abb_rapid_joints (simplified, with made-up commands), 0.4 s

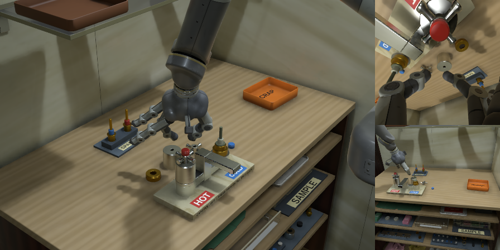R joints -24 53 -21 106 -11 13 -23, 647 -11 133, 27 -26 -93, 75 66 3, 24, tips 0 -26 175, 30 125 157, 0 21 177, -30 122 160. Torso joints 908. Camera -88 923 860, 53 -68 -51, -79 -61 0
MoveAbsJ [-24.5,52.5,-21.5,106.2,-11.1,12.8,-23.4], v10, fine, tool0;
g_MoveTo 24.0;
Set_thumb [0.0,-26.0,175.2];
Set_index [30.3,124.9,156.7];
Set_middle [0.0,21.3,177.0];
Set_ring [-30.3,121.5,159.8];
Set_torso [908.0];

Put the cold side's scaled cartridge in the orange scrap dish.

MoveAbsJ [-45.6,55.2,-42.8,123.2,-3.5,-5.7,-9.2], v300, fine, tool0;
g_MoveTo 13.4;
Set_thumb [0.0,-24.1,176.2];
Set_index [30.3,124.3,156.5];
Set_middle [0.0,21.1,178.1];
Set_ring [-30.3,125.4,156.9];
